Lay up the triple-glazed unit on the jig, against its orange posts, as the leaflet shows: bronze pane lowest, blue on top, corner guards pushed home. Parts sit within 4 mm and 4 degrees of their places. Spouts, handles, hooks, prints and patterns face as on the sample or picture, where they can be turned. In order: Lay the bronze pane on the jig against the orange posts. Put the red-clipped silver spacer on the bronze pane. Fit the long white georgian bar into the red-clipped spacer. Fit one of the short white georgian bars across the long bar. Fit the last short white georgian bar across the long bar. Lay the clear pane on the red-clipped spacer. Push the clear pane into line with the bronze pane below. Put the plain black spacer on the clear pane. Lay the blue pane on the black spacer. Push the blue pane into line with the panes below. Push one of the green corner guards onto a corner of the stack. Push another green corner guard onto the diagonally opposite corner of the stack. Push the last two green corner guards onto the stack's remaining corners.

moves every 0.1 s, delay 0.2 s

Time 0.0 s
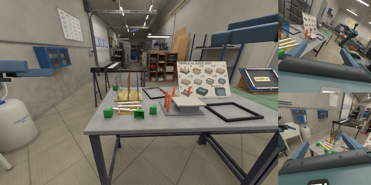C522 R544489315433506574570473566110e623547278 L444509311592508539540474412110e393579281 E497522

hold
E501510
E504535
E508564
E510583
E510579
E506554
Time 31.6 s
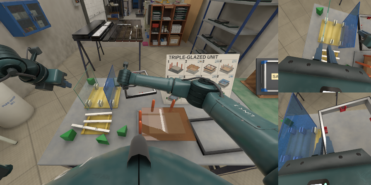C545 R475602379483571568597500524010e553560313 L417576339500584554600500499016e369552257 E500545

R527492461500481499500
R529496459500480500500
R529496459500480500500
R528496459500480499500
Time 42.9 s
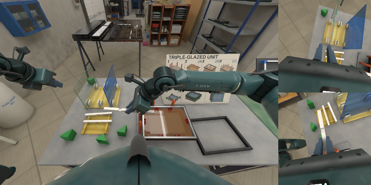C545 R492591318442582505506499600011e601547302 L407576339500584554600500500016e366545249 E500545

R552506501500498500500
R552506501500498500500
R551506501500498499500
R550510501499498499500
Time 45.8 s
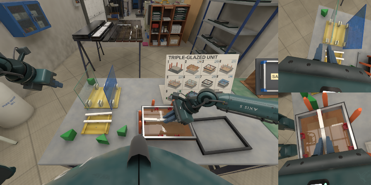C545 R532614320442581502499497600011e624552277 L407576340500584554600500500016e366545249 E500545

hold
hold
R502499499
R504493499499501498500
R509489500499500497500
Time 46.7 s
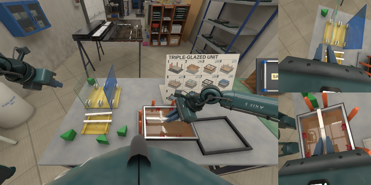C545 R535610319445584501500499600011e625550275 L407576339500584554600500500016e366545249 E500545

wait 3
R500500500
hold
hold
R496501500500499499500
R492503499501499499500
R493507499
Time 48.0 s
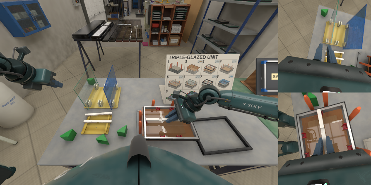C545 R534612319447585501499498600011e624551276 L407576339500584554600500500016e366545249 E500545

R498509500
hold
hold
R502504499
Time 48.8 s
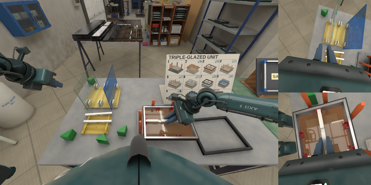C545 R534615319446584501499498600011e624551277 L407576339500584554600500500016e366545249 E500545

hold
R501501500500500499511
hold
R500500500
hold
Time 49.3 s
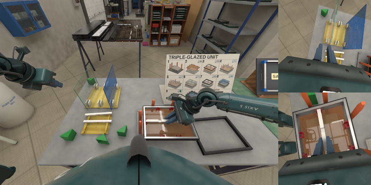C545 R534616319447585501499498600021e624551277 L407576339500584554600500500016e366545249 E500545

R499494500
R500484500
R500477501
R500477500
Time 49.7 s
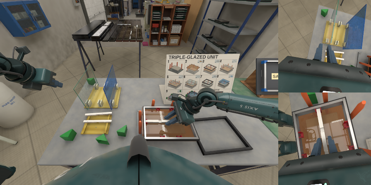C545 R534614319447585501499498600022e624550277 L407576339500584554600500500016e366545249 E500545

R500483500
R500492500
hold
hold
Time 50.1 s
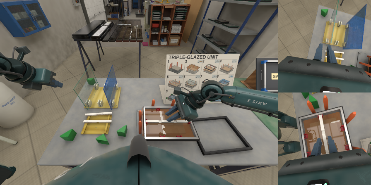C545 R534606319447585501499498600022e625548276 L407576339500584554600500500016e366545249 E500545

R500500500
R503498502500503500500 L502503500499497499500
R509494505500509500500 L505508500498491498500
R514490508500514500500 L508512500497487497500
R517489509500517501500 L510514500496484497500
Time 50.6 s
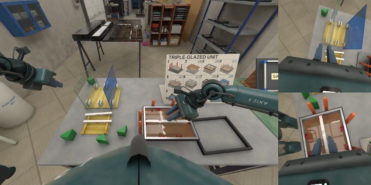C545 R535605319447585503502498600022e626547274 L407576339499585553600499503016e367547251 E500545

R518488509500518501500 L510515500496482496500
R518488509499518500500 L510516500496482496500
R519488510499519500500 L510516499496482496511
R519488510500519500500 L511516499496482496500
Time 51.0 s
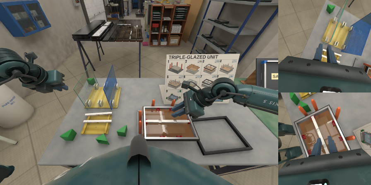C545 R541601322448584514523498597022e628545269 L411582339492587548597496523016e369554257 E500545

R519488510500519500500 L511516499496482496500
R519488509500518500500 L511516499496483496500
R519488509500518500500 L510517499496483496500
R520488509500518500500 L510517499496482496500
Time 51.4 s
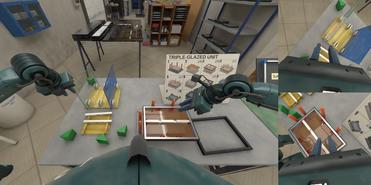C545 R549596327454584527549499587022e631543262 L415588339486590540587492548027e374562265 E500545

R520488510500519500500 L510516499495482496500e512509515
R520488510500519500500 L511516499495482496500e510503515
R520488509499518500500 L510516499496482496500e508501513
R520489508499518500500 L510517499496483496500e507501511
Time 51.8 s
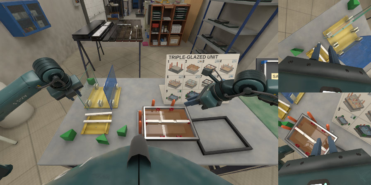C545 R557591331462584539570499571022e632541257 L419596339482594530572491569027e379567272 E500545

R520488509500519500500 L510517499496483496500e507500511
R520488508500519500500 L510517499496483496500e506499510
R520488508500518499500 L509517499496482496500e507502509
R520488508500518499500 L508517499497482496500e507504507
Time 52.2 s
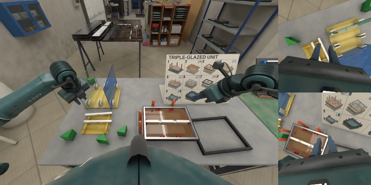C545 R566585334474584547587500549022e633540255 L424603338480596520551493586027e382568277 E500545

R520488508500518500500 L508518499497482496500e506503506
R521488508500519500500 L508518499496482496500e506502506
R520489508500518500500 L508518500496483496500
R517490507499515500500 L507518499496483496500
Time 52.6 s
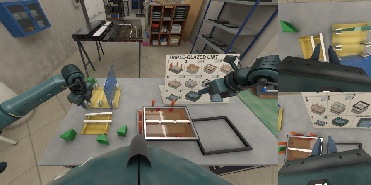C545 R574580338487584552597500525022e633539255 L427610338482598510526495596027e385569280 E500545

R512493504499511500500 L506517499497484496500
L506515499497485497500
L505510500498490498500
L502505500499495499500
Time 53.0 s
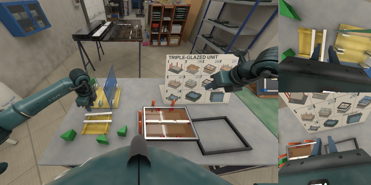C545 R581576340498585553600500503022e633538256 L430618337486599501501500600027e388572282 E500545

L500501500
hold
hold
hold
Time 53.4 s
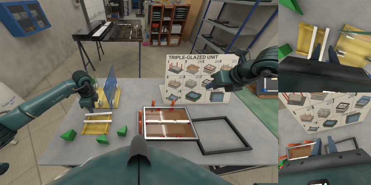C545 R581576340499585553600500502022e633538256 L431620337488599497491502600027e390574282 E500545

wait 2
L499512500
L498524501501501499500
L498528501
L498523501
L500518500
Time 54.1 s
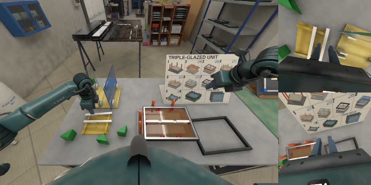C545 R581576340499585553600500502022e633538256 L431625337488599498492501600027e390575281 E500545

L501514500
L500508500
hold
hold
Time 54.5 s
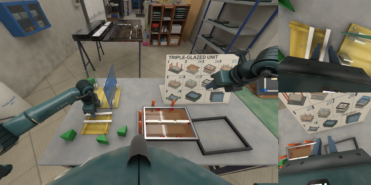C545 R581576340499585553600500502022e633538256 L430633337489599498493501600027e391578280 E500545

hold
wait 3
L500500500500500500482
hold
hold
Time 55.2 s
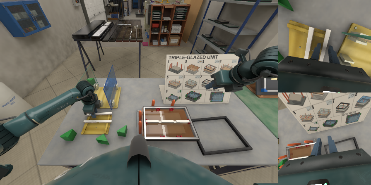C545 R581576340499585553600500502022e633538256 L430634337489599498493501600026e391578280 E500545

hold
hold
hold
L500492499500501500497
L500476496500503500500
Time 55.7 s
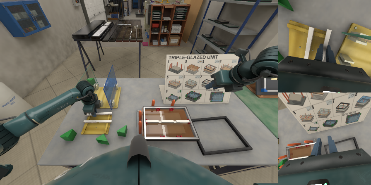C545 R581576340499585553600500502022e633538256 L430634338489599498493501600012e391578280 E500545

L500462491500507500500
L500454484500513500500
L501452480500517500500
L504453479500519500500e483471499
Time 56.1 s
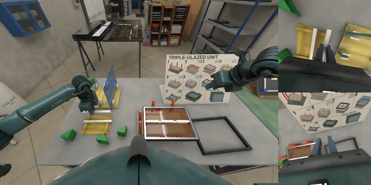C545 R581576340499585553600500502022e633538256 L430620334489599500503501600012e387573279 E500545

L511459480500519500500e487467505
L520467483499519500500e495470511
L529475486499519500500e505477518
L537482489499519500500e512481524
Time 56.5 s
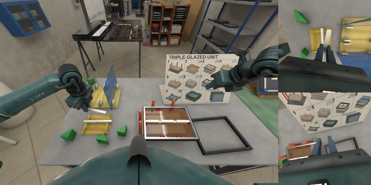C545 R581576340499585553600500502022e633538256 L434604327489599503527500596012e382563279 E500545

L544488491499520500500e518481529
L549493494500520500500e526481533
L552497495500519500500e531488533
L554500496499518499500e536492532
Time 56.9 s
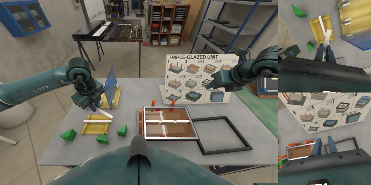C545 R581576340499585553600500502022e633538256 L450597322490599505553501585012e386555289 E500545

L555501496499518499500e541491531
L556501497500519500500
L556501497500519500500
L556502497500518499500
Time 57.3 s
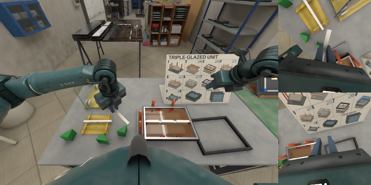C545 R581576340499585553600500502022e633538256 L473597321492599506573501568012e402550303 E500545

L555502497500518499500
L555502496500518499500
L555503496500519500500
L554505497500519500500
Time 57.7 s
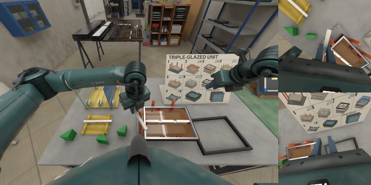C545 R581576340499585553600500502022e633538256 L496598320494600508589501546012e422550312 E500545

L550508497500519499500
L545513497500519499500
L534520498500518499500
L519529499500515499500
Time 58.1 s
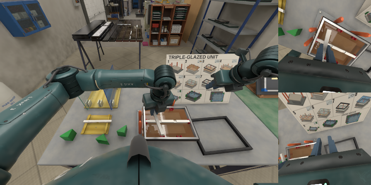C545 R581576340499585553600500502022e633538256 L518601319497600509598501519012e443550315 E500545

L506527500500511499500
L500515500
L499504501
hold
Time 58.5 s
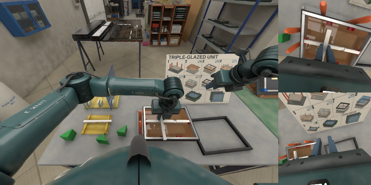C545 R581576340499585553600500502022e633538256 L525611319499600509600501500012e451554313 E500545

hold
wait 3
L500502510501500500500
L499505518501499500500
R500500501 L499509515
